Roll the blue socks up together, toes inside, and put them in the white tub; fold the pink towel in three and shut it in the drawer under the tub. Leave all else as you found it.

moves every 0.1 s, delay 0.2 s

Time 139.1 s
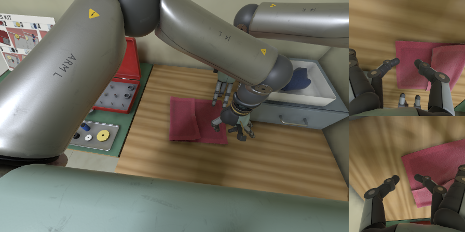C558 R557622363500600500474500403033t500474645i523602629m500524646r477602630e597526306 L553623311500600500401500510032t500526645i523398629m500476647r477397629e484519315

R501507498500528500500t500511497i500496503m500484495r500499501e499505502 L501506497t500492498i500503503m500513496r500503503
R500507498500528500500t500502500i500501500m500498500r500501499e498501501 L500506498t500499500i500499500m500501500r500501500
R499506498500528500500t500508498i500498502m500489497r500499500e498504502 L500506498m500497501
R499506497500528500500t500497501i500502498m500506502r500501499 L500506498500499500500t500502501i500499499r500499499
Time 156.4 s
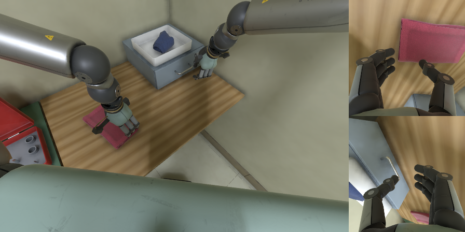C558 R531611387477589539532544416034t500473645i523525646m500524647r477525647e591516306 L450622318489599508419486558054t500537645i523465647m500465646r477465647e394514308

R491505517506488500500e496518508 L495508495501503501500
R490507516506488501500 L495510495
R492511514504491501500 L496512496500502501500
R491514513 L497514497500501501500
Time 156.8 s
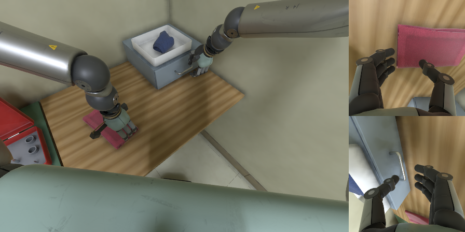C558 R526614397469585542548552430034t500473645i523525646m500525647r477525647e589524309 L447627316487599510422484561054t500537645i523465647m500465646r477465647e394518310

R491517512501499500500 L499516498
R491520511 L500517498
R491521510 L500517499
R491521510 L501518499e498521506
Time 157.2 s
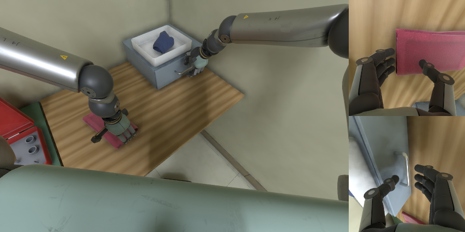C558 R522620402466584542552554434034t500473645i523525646m500525647r477525647e584529312 L446633315486599510423483562054t500537645i523465647m500465646r477465647e395522312

R494514506 L501513499e497519504
R496506503 L500505499
Rt500495501 Lr500498501
Rt500494502 Li500498501r500497501
